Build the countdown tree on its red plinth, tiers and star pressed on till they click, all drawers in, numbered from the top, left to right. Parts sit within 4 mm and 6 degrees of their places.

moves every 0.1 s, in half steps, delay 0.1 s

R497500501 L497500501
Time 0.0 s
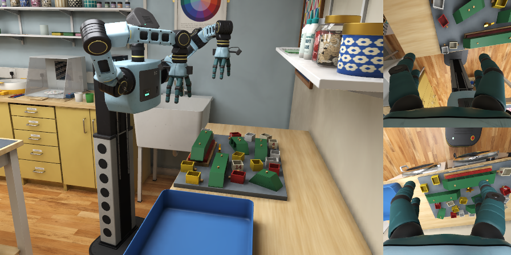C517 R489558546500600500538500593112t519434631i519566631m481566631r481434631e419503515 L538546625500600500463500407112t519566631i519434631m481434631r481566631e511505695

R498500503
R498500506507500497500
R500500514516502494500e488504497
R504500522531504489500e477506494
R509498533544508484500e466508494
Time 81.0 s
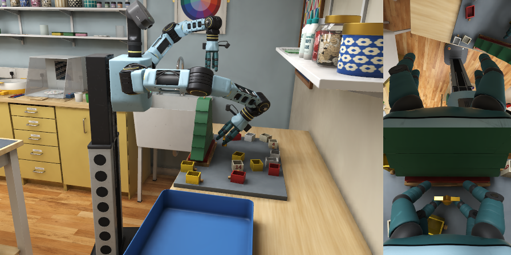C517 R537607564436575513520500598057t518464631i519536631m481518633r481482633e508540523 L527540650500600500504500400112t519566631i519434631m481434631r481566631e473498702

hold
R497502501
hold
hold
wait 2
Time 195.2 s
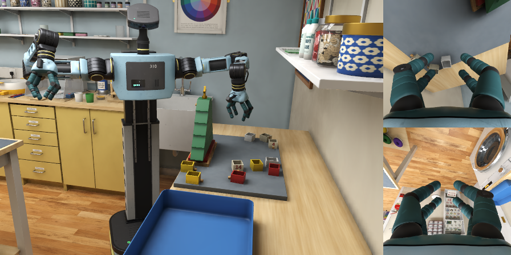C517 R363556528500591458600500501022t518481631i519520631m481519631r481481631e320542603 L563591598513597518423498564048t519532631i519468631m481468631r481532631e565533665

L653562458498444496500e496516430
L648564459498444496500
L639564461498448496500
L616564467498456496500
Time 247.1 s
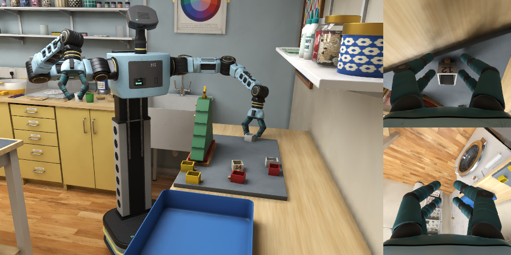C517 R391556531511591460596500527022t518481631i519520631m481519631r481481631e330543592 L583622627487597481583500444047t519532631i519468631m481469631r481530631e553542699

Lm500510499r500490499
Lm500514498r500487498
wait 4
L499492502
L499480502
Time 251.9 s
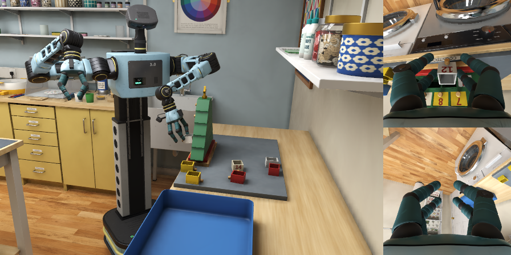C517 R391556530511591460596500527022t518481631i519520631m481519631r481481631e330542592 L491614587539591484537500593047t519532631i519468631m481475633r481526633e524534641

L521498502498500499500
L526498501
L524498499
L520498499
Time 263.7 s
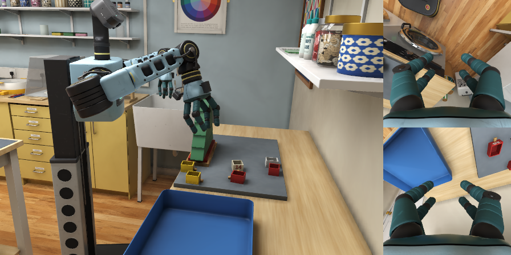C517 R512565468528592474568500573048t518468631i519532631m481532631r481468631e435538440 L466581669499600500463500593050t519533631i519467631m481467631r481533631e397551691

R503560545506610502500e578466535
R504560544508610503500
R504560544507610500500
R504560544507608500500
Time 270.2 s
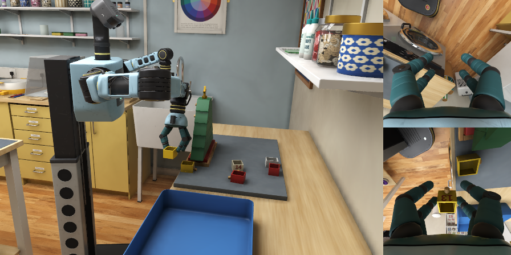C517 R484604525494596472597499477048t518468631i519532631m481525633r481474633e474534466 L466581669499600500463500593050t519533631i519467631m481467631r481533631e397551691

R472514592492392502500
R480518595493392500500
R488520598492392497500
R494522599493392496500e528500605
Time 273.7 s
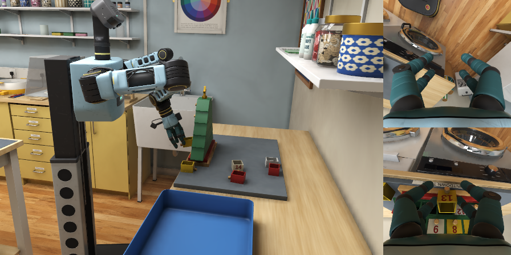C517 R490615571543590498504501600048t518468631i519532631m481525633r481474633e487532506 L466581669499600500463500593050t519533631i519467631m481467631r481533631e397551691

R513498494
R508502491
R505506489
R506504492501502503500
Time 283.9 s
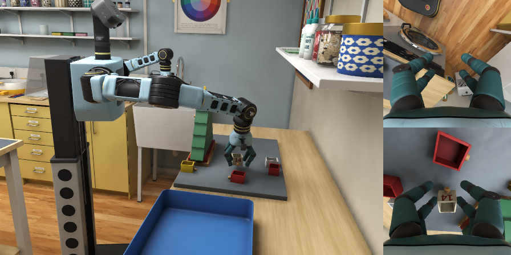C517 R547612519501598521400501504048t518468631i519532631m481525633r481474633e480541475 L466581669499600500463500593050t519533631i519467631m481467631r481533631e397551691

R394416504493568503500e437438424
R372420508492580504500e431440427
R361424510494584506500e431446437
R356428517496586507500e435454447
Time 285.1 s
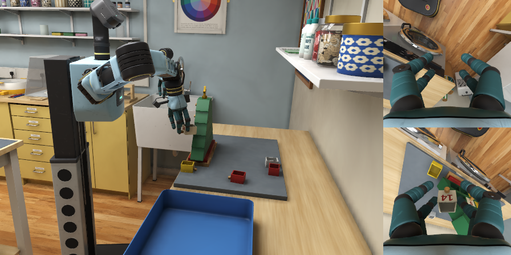C517 R489587536518598505468501595048t518468631i519532631m481525633r481474633e462517459 L466581669499600500463500593050t519533631i519467631m481467631r481533631e397551691

R452586605506546480500
R469604597505540474500
R482612584507532471500
R496602567506524473500e555536648
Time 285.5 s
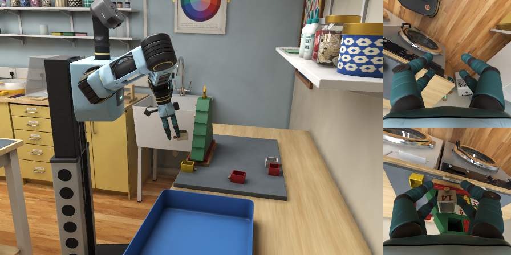C517 R483600552530596500494502600048t518468631i519532631m481525633r481474633e475512482 L466581669499600500463500593050t519533631i519467631m481467631r481533631e397551691

R507584548507516476500
R513554528504510483500
R514532512
R511514502
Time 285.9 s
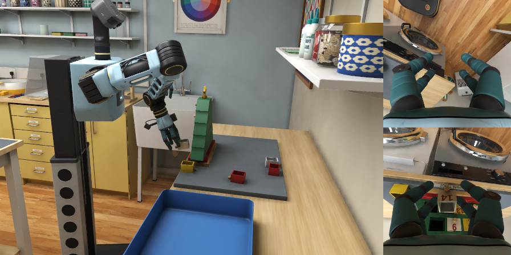C517 R484613560541591498504501600048t518468631i519532631m481525633r481474633e483518502 L466581669499600500463500593050t519533631i519467631m481467631r481533631e397551691

hold
R501500498501500498500
hold
hold
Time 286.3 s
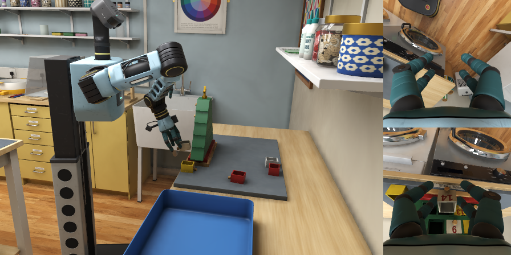C517 R486614560542591498504500600048t518468631i519532631m481525633r481474633e483519503 L466581669499600500463500593050t519533631i519467631m481467631r481533631e397551691

hold
R498500499
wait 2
R504500498501500498500
R511500495501500496500
R516500494
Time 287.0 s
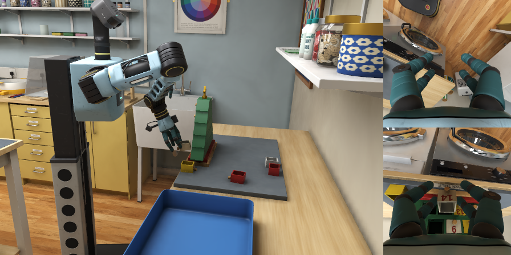C517 R486614560543590498504500600048t518468631i519532631m481525633r481474633e483519503 L466581669499600500463500593050t519533631i519467631m481467631r481533631e397551691

R519498493
R518498495
R515498496
R510502492
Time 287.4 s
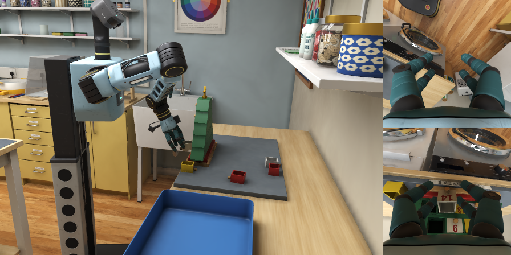C517 R489614560544590498504500600048t518468631i519532631m481525633r481474633e483519502 L466581669499600500463500593050t519533631i519467631m481467631r481533631e397551691

R504506491
R504504491501502503500
R508498496502506508500
R514490500502512516500
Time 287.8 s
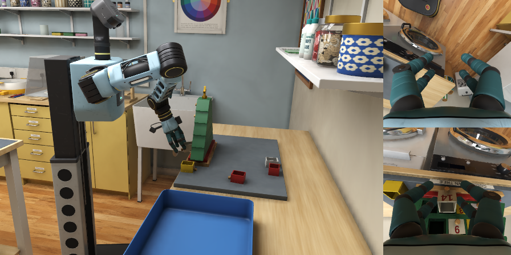C517 R490615559543590498504500600048t518468631i519532631m481525633r481474633e483520501 L466581669499600500463500593050t519533631i519467631m481467631r481533631e397551691

R520486506503518521500
R526484505503520524500
R528484504503520524500
R531486501504516519500
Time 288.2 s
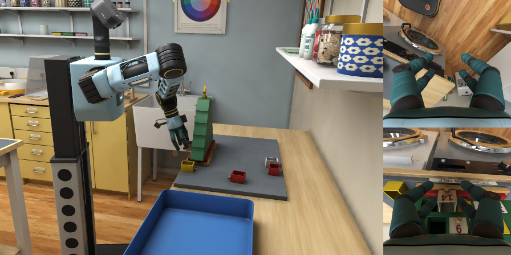C517 R494613560533594496514500599048t518468631i519532631m481526633r481474633e483520498 L466581669499600500463500593050t519533631i519467631m481467631r481533631e397551691

R529490500504512515500
R520494499503508509500
hold
R502498497
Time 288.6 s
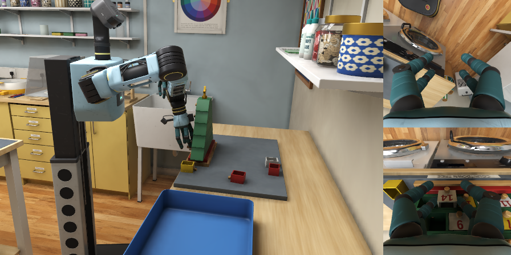C517 R498612560524597496520500598048t518468631i519532631m481526633r481474633e483522495 L466581669499600500463500593050t519533631i519467631m481467631r481533631e397551691

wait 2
Rm500490498r500510498
Rm500497499r500503499
Rt500499500i500501500m500501500r500499500
Rt500496500i500504500m500503500r500497500
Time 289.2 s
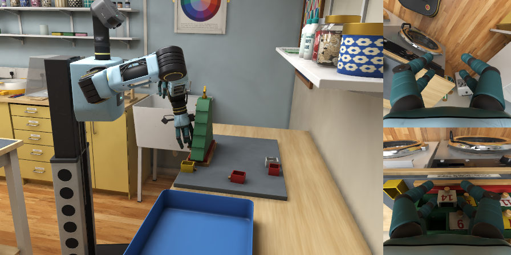C517 R498612560524597496521499598048t518468631i519532631m481526633r481474633e483522495 L466581669499600500463500593050t519533631i519467631m481467631r481533631e397551691

Rt500497500i500503500m500504500r500496500
Rt500501500i500501500
Rt500502500i500499500m500506499r500494499
Rm500506499r500494499
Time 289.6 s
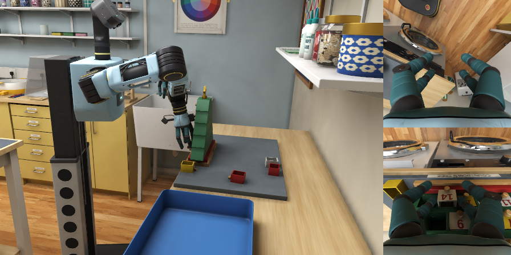C517 R498612560524597496521499598053t518465631i519534631m481529633r481471633e483522495 L466581669499600500463500593050t519533631i519467631m481467631r481533631e397551691

Rm500504498r500496498
Rm500501499r500499499
R497500498
R487500501e499494509
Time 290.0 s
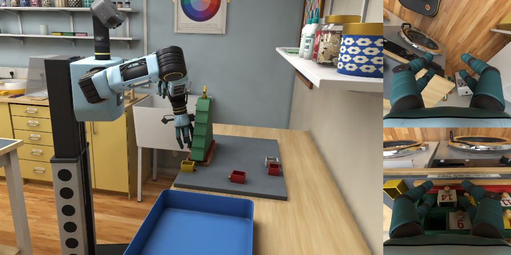C517 R498612560524597496521499598050t518467631i519534631m481534632r481466632e483522495 L466581669499600500463500593050t519533631i519467631m481467631r481533631e397551691

R476500503
R461502501
R450506496499500497500
R451518479498500496500
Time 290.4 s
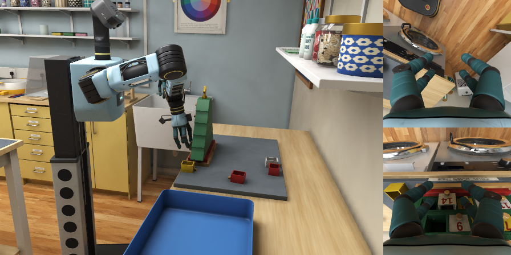C517 R494612560524597496521499598050t518467631i519534631m481534632r481466632e483521496 L466581669499600500463500593050t519533631i519467631m481467631r481533631e397551691

R461526462499500494500
R480528458499500494500
R498522460499500494500
R514512471
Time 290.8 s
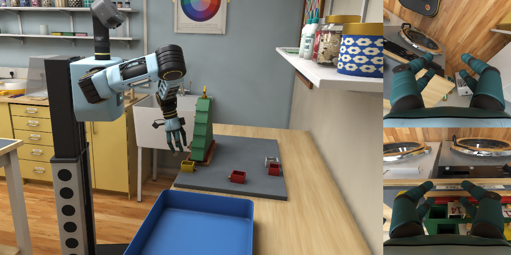C517 R489616555527596495521499598050t518467631i519534631m481534632r481466632e483521495 L466581669499600500463500593050t519533631i519467631m481467631r481533631e397551691

R525504481
R528500487e497496491
R524498492
R519498493
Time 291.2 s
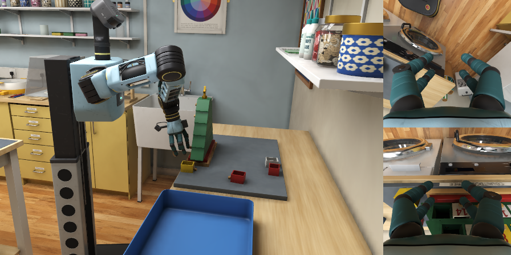C517 R493617552528596494521500598050t518467631i519534631m481534632r481466632e483521492 L466581669499600500463500593050t519533631i519467631m481467631r481533631e397551691

R512498496
hold
R502500497
R499500497
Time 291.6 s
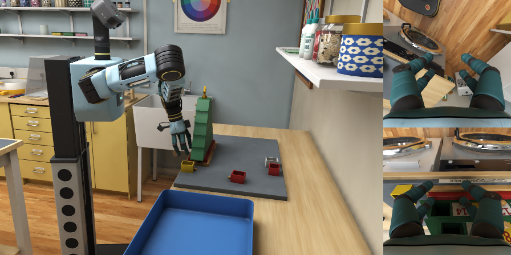C517 R495617552528596494521500598050t518467631i519534631m481534632r481466632e482521492 L466581669499600500463500593050t519533631i519467631m481467631r481533631e397551691

hold
Rm500499500
hold
R494498498t500502500i500496499m500496499r500504499
R486498500t500506499i500490498m500490498r500510498
R473492497t500510499i500485497m500484497r500516497
R461482486501502503500t500499500i500502500m500501500r500499500
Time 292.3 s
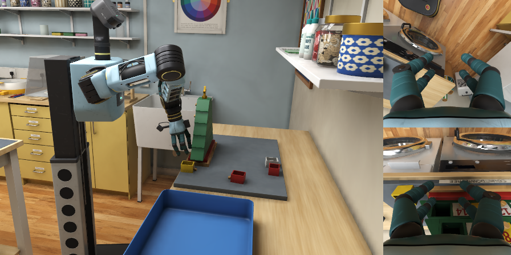C517 R494617552528596494521500598042t518471630i519528630m481529630r481471631e482521492 L466581669499600500463500593050t519533631i519467631m481467631r481533631e397551691

R460464463i500506501
R466442436503504507500t500494501
R483426410502506508500
R504416390502508511500
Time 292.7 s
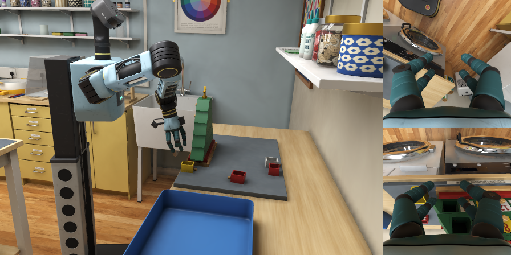C517 R489611546526596495522499598046t518469631i519531631m481530631r481469631e480518486 L466581669499600500463500593050t519533631i519467631m481467631r481533631e397551691

R530422383501508510500e413506357
R559438383500508507500e418538371
R587462392499508504500e439556401
R610488400499510502500e463550440
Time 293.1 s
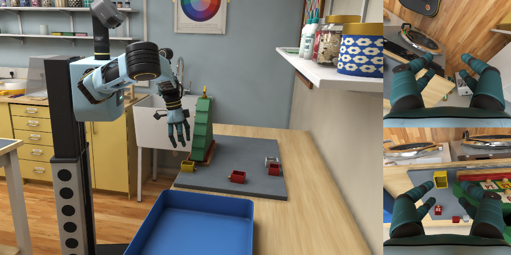C517 R494599529521598495526499597047t518468631i519532631m481531631r481468631e466517464 L466581669500600500463500593050t519533631i519467631m481467631r481533631e397551691

R628510412497510501500
R639526425497510498500e514538497
R643536434497508498500e530540513
R639546444498508496500e542536528
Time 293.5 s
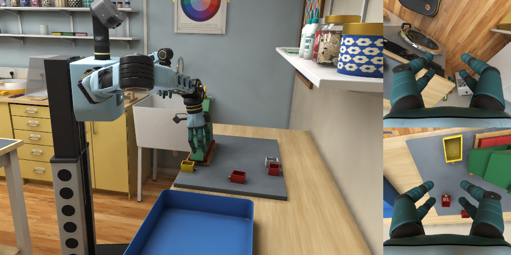C517 R514600515520598494531499595047t518468631i519532631m481531631r481468631e462525456 L466581669499600500463500593050t519533631i519467631m481467631r481533631e397551691

R623550452498508496500
R601554464
R570548475
R542540485
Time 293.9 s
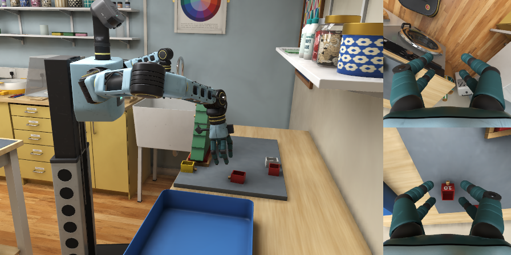C517 R534608508520598493534500594047t518468631i519532631m481531631r481468631e469530461 L466581669499600500463500593050t519533631i519467631m481467631r481533631e397551691

R520526492
hold
R501506498
R498502499
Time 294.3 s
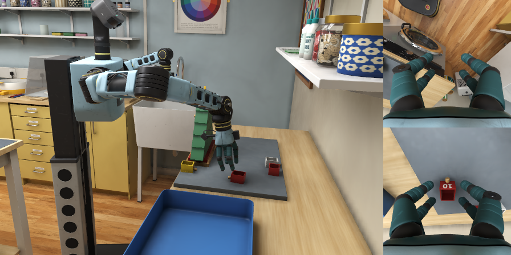C517 R537612507521598492535500594047t518468631i519532631m481531631r481468631e472533463 L466581669499600500463500593050t519533631i519467631m481467631r481533631e397551691

hold
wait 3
R497508501500502500500
R497518501
R497534501
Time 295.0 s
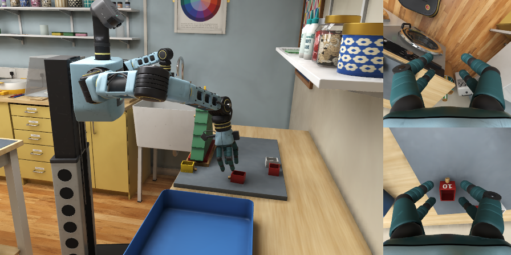C517 R537613507521597492535500594047t518468631i519532631m481531631r481468631e472533463 L466581669499600500463500593050t519533631i519467631m481467631r481533631e397551691

R496544499
R497544498
R497536498
R498522499
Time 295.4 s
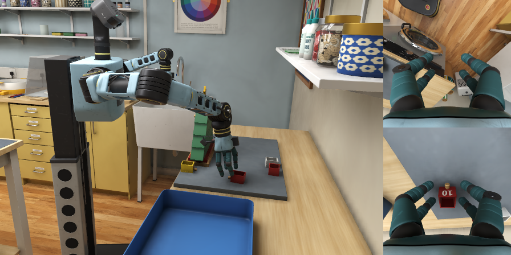C517 R537619507521597492535500594047t518468631i519532631m481531631r481468631e473536464 L466581669499600500463500593050t519533631i519467631m481467631r481533631e397551691

hold
hold
hold
hold
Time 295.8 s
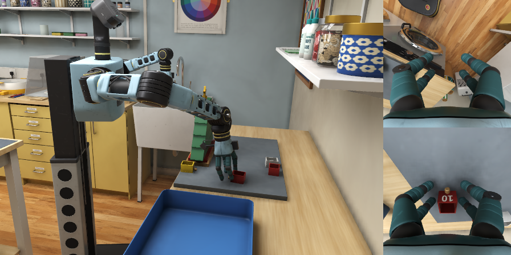C517 R537622507521597492535500594047t518468631i519532631m481531631r481468631e473537465 L466581669499600500463500593050t519533631i519467631m481467631r481533631e397551691

Rm500488500r500512500
hold
hold
Rm500490499r500511499
Rm500486498r500514498
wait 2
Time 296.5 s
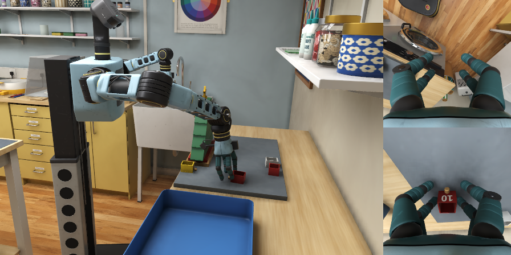C517 R537622507521597492535500594047t518468631i519532631m481526633r481474633e473537465 L466581669499600500463500593050t519533631i519467631m481467631r481533631e397551691

R498500499
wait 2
R498492499
R498480499e499486502
R496460499
R489442502
R471428507500502500500
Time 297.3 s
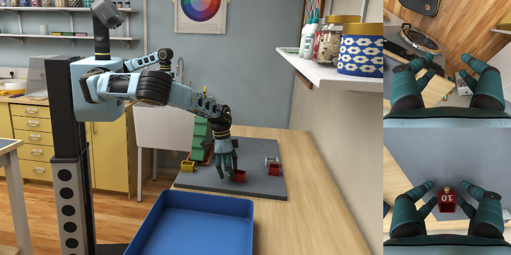C517 R537619507521597492535500594047t518468631i519532631m481526633r481474633e473535464 L466581669499600500463500593050t519533631i519467631m481467631r481533631e397551691

R448422513502504501500
R418424522502508501500
R393432534501510503500e464466471
R373440545499510502500
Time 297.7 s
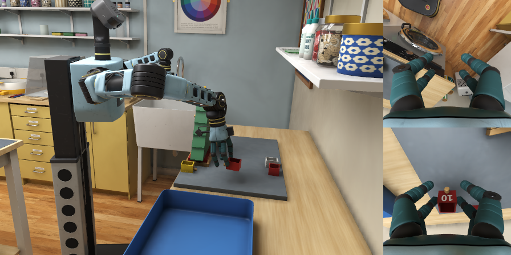C517 R531608509521597492537499593047t518468631i519532631m481526633r481474633e469531460 L466581669499600500463500593050t519533631i519467631m481467631r481533631e397551691

R367446555499510502500
R365456566498508499500
R366464574498506499500
R372478588497504498500e527462539
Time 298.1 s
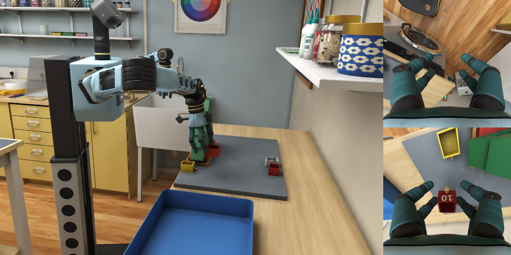C517 R511598518521597491542499591047t518468631i519532631m481526633r481474633e464526457 L466581669499600500463500593050t519533631i519467631m481467631r481533631e397551691

R380488598498500496500e544456568
R391502610497490493500
R402514617497480491500
R424526618494464487500
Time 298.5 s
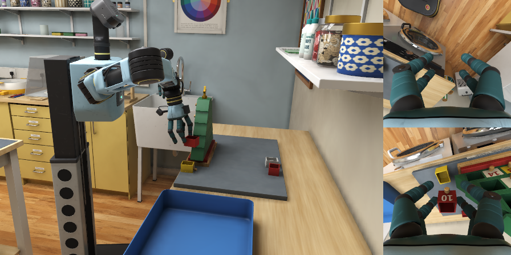C517 R492596532524596489542500591047t518468631i519532631m481526633r481474633e469520466 L466581669499600500463500593050t519533631i519467631m481467631r481533631e397551691

R444534609495452482500
R470536588496446481500
R489532563499450480500e524502576
R506522535500462486500
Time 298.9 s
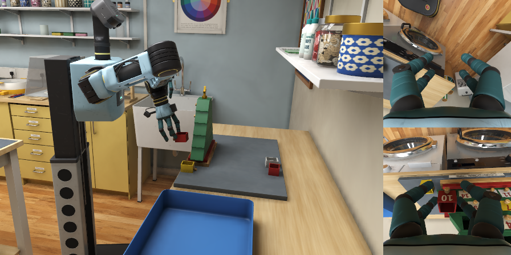C517 R482600550535593492521501598047t518468631i519532631m481526633r481474633e480518487 L466581669499600500463500593050t519533631i519467631m481467631r481533631e397551691

R512512515501476491500
hold
R506502499
hold
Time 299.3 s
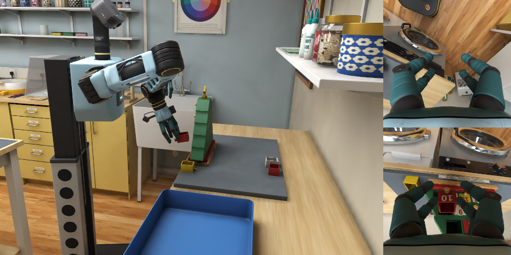C517 R484603555542591498505500600047t518468631i519532631m481526633r481474633e481518491 L466581669499600500463500593050t519533631i519467631m481467631r481533631e397551691

hold
hold
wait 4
R505500496501500496500
R512500493500500493500
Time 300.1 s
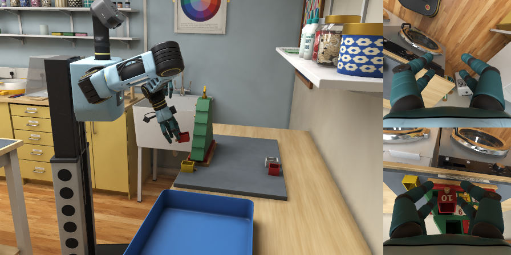C517 R484603555542591498504500600047t518468631i519532631m481526633r481474633e481518491 L466581669499600500463500593050t519533631i519467631m481467631r481533631e397551691

R517500492500500493500
R520500492
R517500492
R514500493
